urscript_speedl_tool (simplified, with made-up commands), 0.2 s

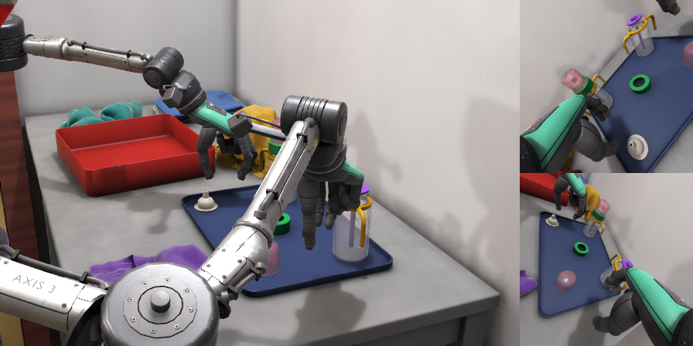R 84 429 843, -2 100 0, 36 1 93, 53, tips 15 12 124, 24 80 125, 7 81 125, -10 40 66, -22 39 59. L -61 464 1141, 1 100 0, -100 1 -7, 44, tips 15 -17 124, 23 -76 125, 7 -76 125, -10 -40 66, -22 -39 60. Base. Camera 530, 0 38 93, 100 -1 0

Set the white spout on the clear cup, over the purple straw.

right: speedl(in_tool([0.000, 0.000, 0.000, 0.00, 0.00, 0.00]), a=5)
right: rq_move(114)
right: set_thumb([0.000, 0.000, 0.000])
right: set_index([0.000, 0.000, 0.000])
right: set_middle([0.000, 0.000, 0.000])
right: set_ring([0.000, 0.000, 0.000])
right: set_little([0.000, 0.000, 0.000])
left: speedl(in_tool([0.048, 0.089, -0.029, -0.04, 0.00, 0.67]), a=5)
left: rq_move(139)
left: set_thumb([0.000, 0.000, 0.000])
left: set_index([0.000, 0.000, 0.000])
left: set_middle([0.000, 0.000, 0.000])
left: set_ring([0.000, 0.000, 0.000])
left: set_little([0.000, 0.000, 0.000])
set_base([0.000, 0.000, 0.00])
